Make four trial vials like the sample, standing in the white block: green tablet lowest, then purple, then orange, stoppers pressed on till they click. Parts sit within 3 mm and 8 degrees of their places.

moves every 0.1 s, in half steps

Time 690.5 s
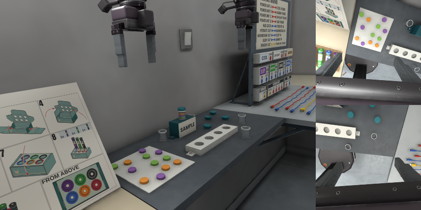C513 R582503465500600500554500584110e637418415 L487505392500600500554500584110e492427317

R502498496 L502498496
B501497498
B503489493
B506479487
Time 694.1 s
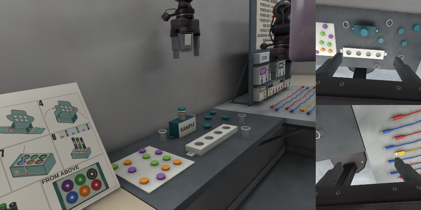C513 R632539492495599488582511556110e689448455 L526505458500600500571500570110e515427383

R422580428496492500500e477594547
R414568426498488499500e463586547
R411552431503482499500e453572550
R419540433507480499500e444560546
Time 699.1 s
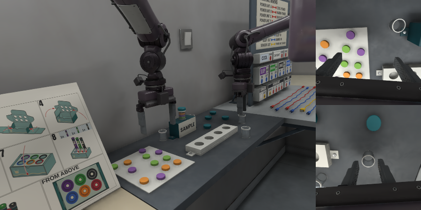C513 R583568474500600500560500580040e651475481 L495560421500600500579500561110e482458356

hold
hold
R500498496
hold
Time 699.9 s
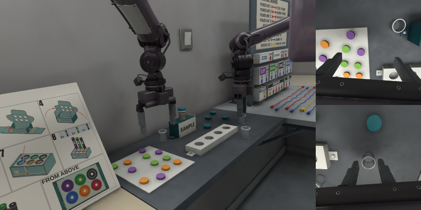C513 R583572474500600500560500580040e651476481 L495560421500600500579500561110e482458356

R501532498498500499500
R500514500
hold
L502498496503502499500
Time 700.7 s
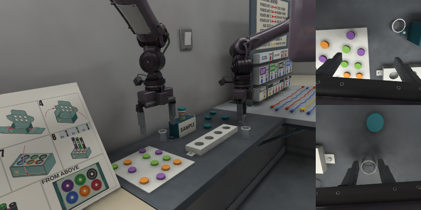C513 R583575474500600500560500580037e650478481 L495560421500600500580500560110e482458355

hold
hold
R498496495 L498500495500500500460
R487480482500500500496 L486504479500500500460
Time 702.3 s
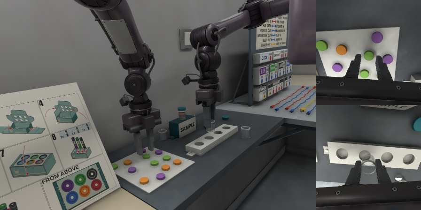C513 R537564428501600500557500582029e593471473 L483574408500600500580500560031e479465345

R434510427502498501500
R450518444
R470522465499498502500
R489514486
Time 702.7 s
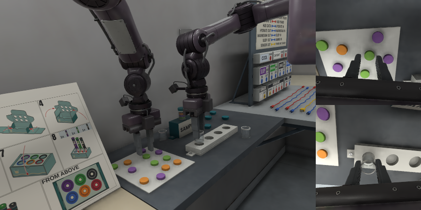C513 R527568417501600500556500583029e580475462 L483574408500600500580500560031e479465345

R498502499e493498492
Re496494496
hold
hold
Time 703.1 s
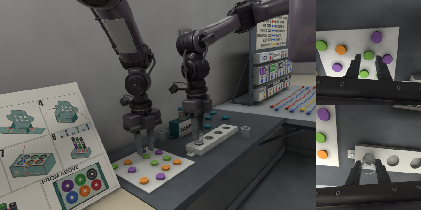C513 R527568417500600500556500583029e579475461 L483574408500600500580500560031e479464345

hold
R505498503 L504498502
L505498503
hold
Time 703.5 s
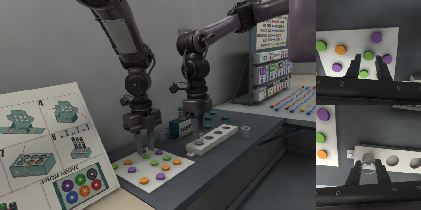C513 R527568418500600500556500583029e580474462 L483574409500600500580500560031e479465346

hold
hold
hold
R503502499
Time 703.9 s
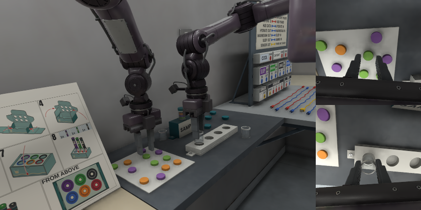C513 R527568418500600500556500583029e580474462 L483574409500600500580500560031e479465346

R502506501
R504508502
R503510499
R503510499
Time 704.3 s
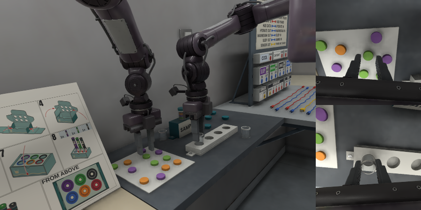C513 R527571418501600500556500583029e580476461 L483574409500600500580500560031e479465346

R503508499
R502508501
R504508500
R504504500
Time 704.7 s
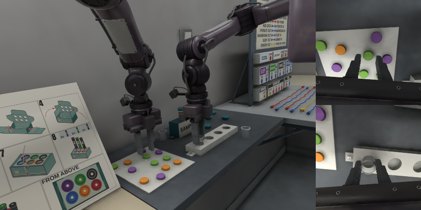C513 R527573418500600500556500583029e580477461 L483574409500600500580500560031e479465346

hold
R502500501
hold
L503502499
L503514499500498500500
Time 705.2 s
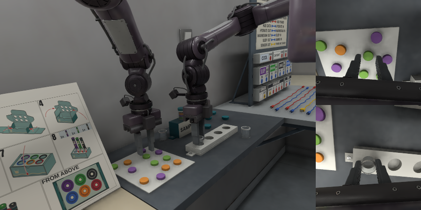C513 R527573418500600500556500583029e580477461 L483575409500600500580500560031e479465346

L501522498
R503498499 L502516501
L502508501
hold
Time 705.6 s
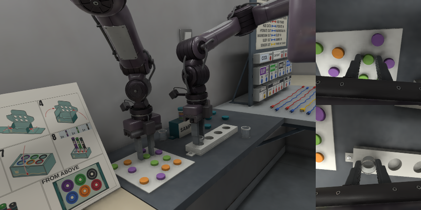C513 R527573418500600500556500583029e580477461 L483578409500600500579500561031e479467347

hold
R503498499502500501511 L503498499500500500489
hold
hold
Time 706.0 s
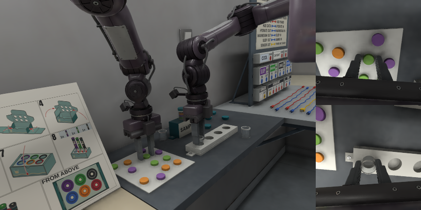C513 R527573418500600501556499583030e579477461 L483578409500600500579500561025e479467347

hold
hold
hold
L504496500
R504486502 L511482501
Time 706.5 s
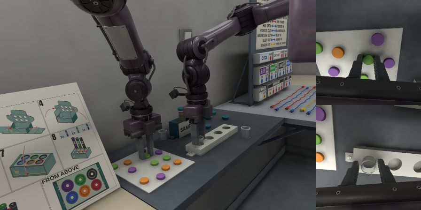C513 R527573418500600501556499583040e579477461 L483578409500600500579500561023e479467347

R504470502 L518462504500502500500
R518466504 L540454509500504500500
R537472512e508496511 L564454512500506500500e503478517
R558480522e539486538 L579462517499506502500e506480528
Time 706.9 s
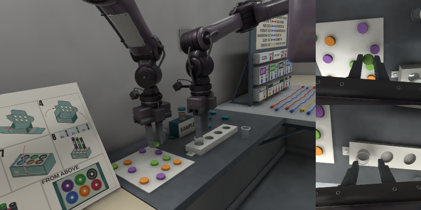C513 R530567419501600501556499583040e582474464 L491570410501600501581499559023e479463347

R573486532497500501500e556484548 L584470520499506502500e511490537
R582490537 L589478520500506500500e512498539
R584494533 L589484520500504500500e513502542
R583496530 L588492517500504500500e516504548
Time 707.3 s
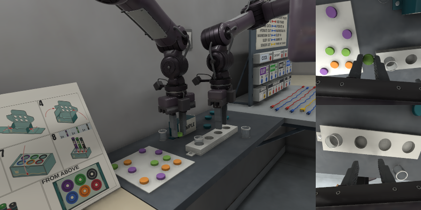C513 R550564427500600500556500583040e597472475 L513564415500600500583500555023e482461355

R582498532 L586496516500506500500
R582504532 L572504513
R582508532 L551514510501504498500
R565512526 L527512504
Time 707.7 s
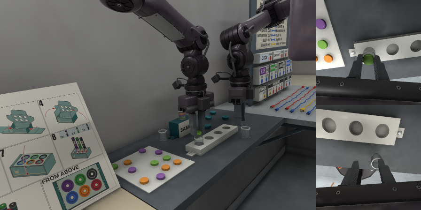C513 R568565434500600500556500583040e615471482 L527566418500600500585500552023e486464365

R546518516
R523514507 L499500497
hold
R501500498
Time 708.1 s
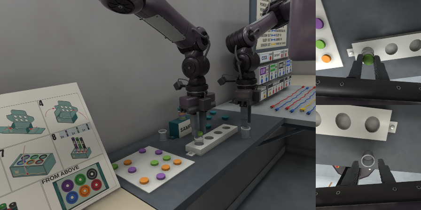C513 R572568436500600500556500583040e622472483 L527566418500600501585499552023e486465365

hold
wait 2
R499498497
R498498495
hold
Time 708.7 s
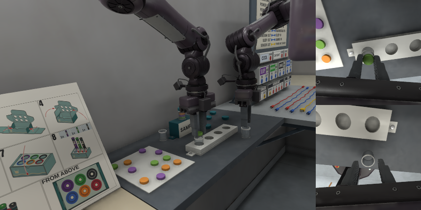C513 R572568436500600500556500583040e621472483 L527566418500600501585499552023e486465365

hold
R501500498
hold
R501506498 L501500498
R501526498 L499508497499500502500
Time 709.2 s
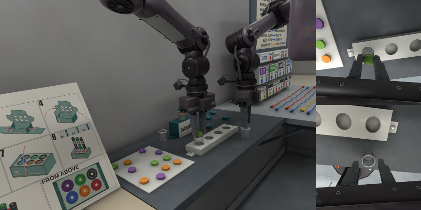C513 R572569436500600500556500583040e621473483 L527566418500600501585499552023e486465365

R500540500 L499512497
R500530500 L501510498
R501512498
R501502498
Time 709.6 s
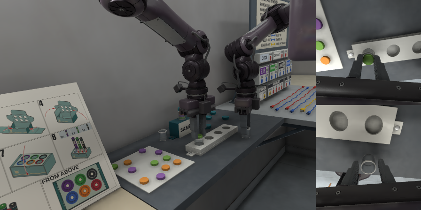C513 R572575436500600500556500583040e620476482 L527569418500600500585500552023e487466366

hold
R501498498502500501485 L501500498500500500508
hold
R501500498500500500500
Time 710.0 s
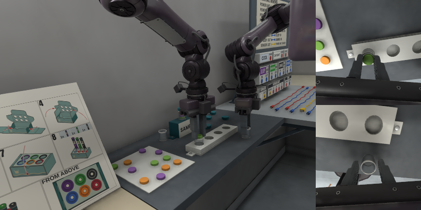C513 R572575436500600500556500583040e620476482 L527569418500600500585500552023e487466366

L501498498
R501498498
hold
L499498497
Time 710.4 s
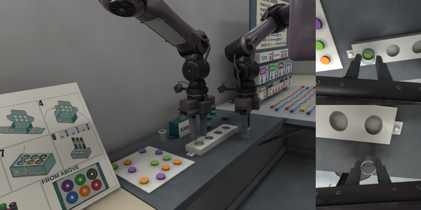C513 R572575436500600500556500583029e621476482 L527569418500600500585500552031e487466366

R494484499 L490492484
R485464499e487476503 L479486467
R463456502 L462486447
R437462505 L447490431e472482426
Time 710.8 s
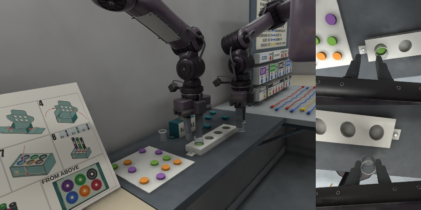C513 R566568437500600500556500583029e618472482 L520566409499600500585500552031e483464358

R421474505 L441496426e473482415
R419488506 L442502424e479492411
R435504505 L442506424e486494412
R458516504 L445506428e492498413
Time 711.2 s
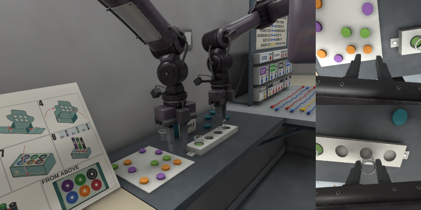C513 R550567439501600500556500583029e606471479 L506567393500600500585500552031e478461338

R479514503 L446510428e497496416
L449518428e503516414
L459524444e505526431
R503500499 L474530462
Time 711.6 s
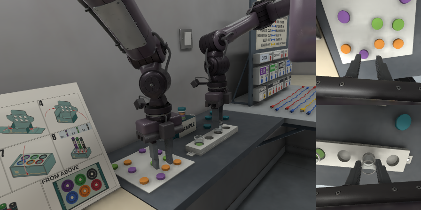C513 R548569439500600500556500583029e604472478 L496571380500600500585500552031e478464319

L487520482
L496508496
L502500501
hold
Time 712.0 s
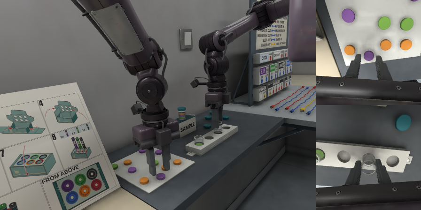C513 R548569439500600500556500583029e603472478 L494574378500600500585500552031e478465317

hold
hold
hold
R504498502
hold
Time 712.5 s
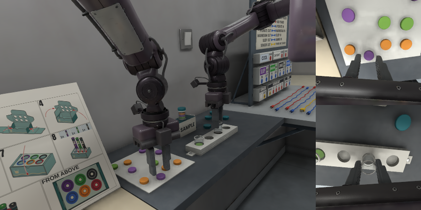C513 R548569439500600500556500583029e604472478 L494574378500600500585500552031e478465317

hold
hold
R503500499
R503504499
R502508501
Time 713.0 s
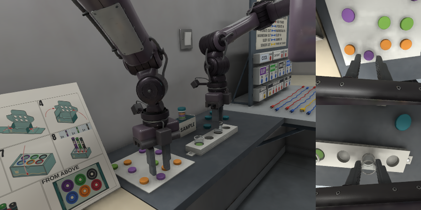C513 R548569439500600500556500583029e604472478 L494574378500600500585500552031e478465317

R502510501
R503510499
R503510499
R503510499
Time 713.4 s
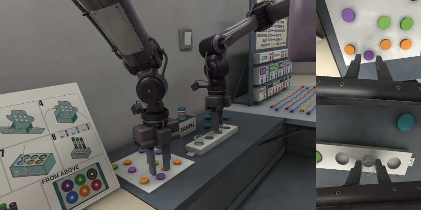C513 R548572439500600500556500583029e603474478 L494574378500600500585500552031e478465317

R503510499
R503508499
hold
hold
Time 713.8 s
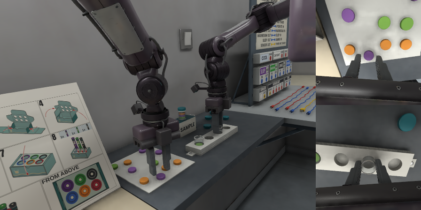C513 R548573439500600500556500583029e603475478 L494574378500600500585500552031e478465317

L502512501
L504524502
L504520500
L503510499
